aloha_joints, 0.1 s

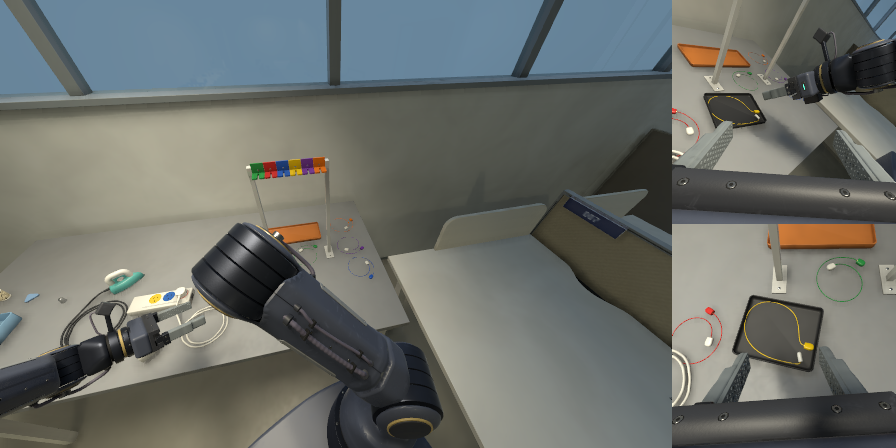R joints -52 57 -49 112 125 -1 92, 537 -138 158, 56 -16 -81, -28 -96 0, 75. L joints 8 39 -9 103 66 67 64, 486 97 254, 15 -94 -32, -86 -28 42, 110. Torso joints 533. Camera 42 -47 815, 61 -43 -66, -57 -82 0
[0.146, 0.679, -0.152, 1.806, 1.151, 1.164, 1.109, 1.00, -0.904, 0.990, -0.855, 1.954, 2.186, -0.018, 1.612, 0.68, 0.533]

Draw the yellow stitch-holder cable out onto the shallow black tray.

[0.145, 0.678, -0.152, 1.805, 1.151, 1.163, 1.111, 1.00, -0.883, 0.937, -0.803, 1.960, 2.016, -0.070, 1.739, 0.68, 0.533]
